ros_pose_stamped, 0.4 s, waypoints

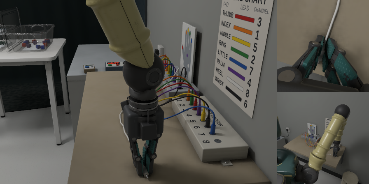R 544 -491 818, 0 1 -100, 94 -33 0, 10. Base. Camera 242 -920 1219, 52 76 -38, 83 -56 0
pose: {position: {x: 0.5445, y: -0.4910, z: 0.8181}, orientation: {x: -0.815, y: -0.579, z: -0.002, w: 0.003}}
gripper: {position: 0.0103}
base: {forward: 0.0000, left: 0.0000, turn_left: 0.000}

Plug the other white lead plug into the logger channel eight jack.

pose: {position: {x: 0.5452, y: -0.4905, z: 0.8263}, orientation: {x: -0.819, y: -0.574, z: -0.003, w: 0.001}}
gripper: {position: 0.0000}
